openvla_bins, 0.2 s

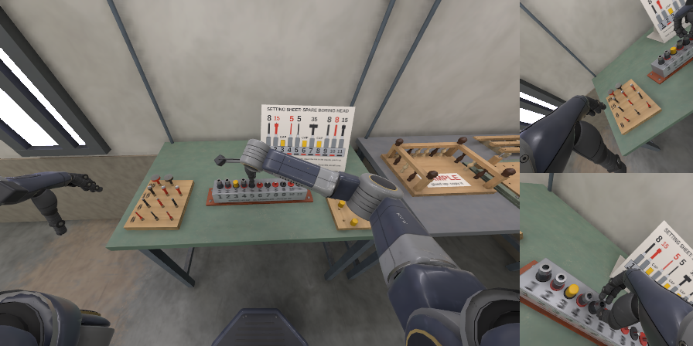R -31 19 676, 0 70 72, -4 -72 70, 13, tips 15 30 125, 24 59 125, 5 58 124, -10 43 56, -22 42 51. L -438 83 422, 0 70 72, 0 72 -70, 96, tips 15 12 123, 21 -106 124, 4 -106 125, -13 -107 122, -28 -104 102. Base. Head 0 46. Camera 615, 0 -70 -72

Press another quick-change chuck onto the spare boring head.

145 120 114 128 128 128 52 128 126 128 128 131 128 128 131 128 128 128 128 128 128 128 128 128 128 128 128 128 255 128 128 128 128 128 128 128 128 128 128 128 128 128 128 128 128 128 128 128 128
